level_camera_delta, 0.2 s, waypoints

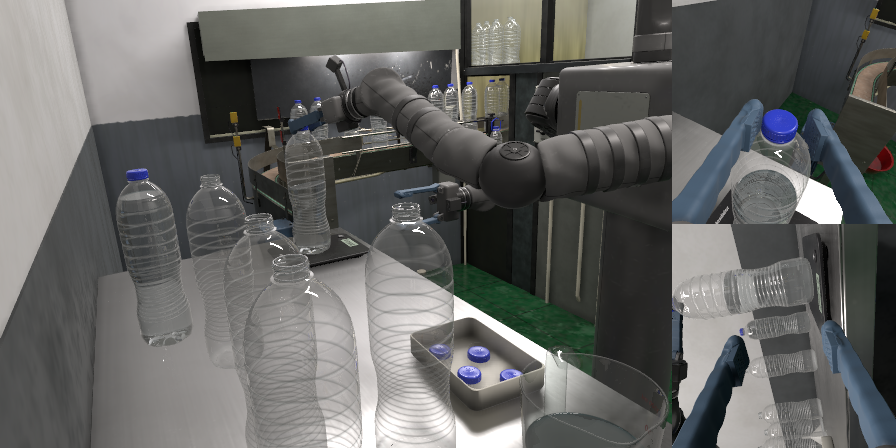R 143 361 1270, -92 0 -39, 0 100 0, 70. L -83 114 1181, -69 25 68, 70 0 71, 40. Camera 437, -2 29 96, 100 8 0

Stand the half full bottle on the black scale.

R500500500500500500500 L500501500500500500530
